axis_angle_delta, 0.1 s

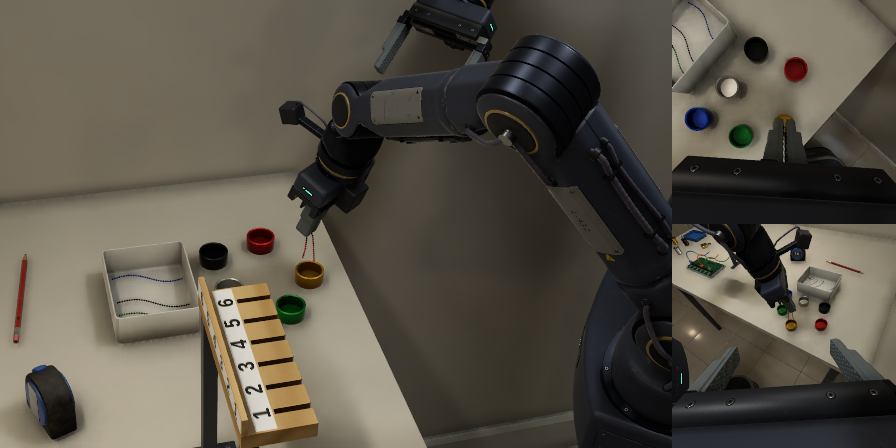R 491 -72 243, 17 78 -60, 97 -24 -4, 110. L 556 125 97, 33 -7 -94, -22 -98 0, 2. Camera 103 1207 992, 28 -74 -60, -91 -41 7

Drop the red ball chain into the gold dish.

right position: 0.0 0.0 0.0
left position: -0.2 -0.1 -0.3; rotation: -0.20 0.65 -0.74 0.2; gripper: 0.6
